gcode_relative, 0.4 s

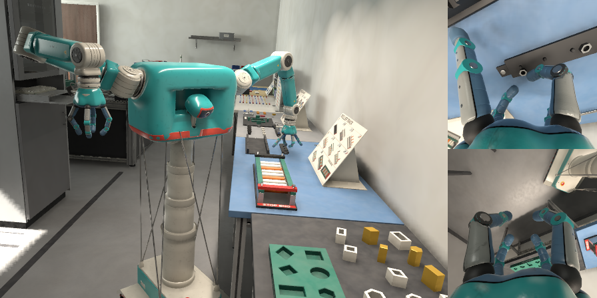R 300 -489 302, 0 0 -100, 45 89 0, 49, tips 0 -31 123, 31 0 123, 0 31 123, -31 0 123. L 2 705 36, 1 1 -100, -96 27 -1, 23, tips 0 18 111, 92 0 112, 0 -18 111, -90 0 114. Base. Camera 1328 -810 559, -75 60 -27, 61 79 6

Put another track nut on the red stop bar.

T2 G91 G1 X-0.9 Y0.4 Z-19.2 A-0.1 B0.5 C-0.8 S22.5
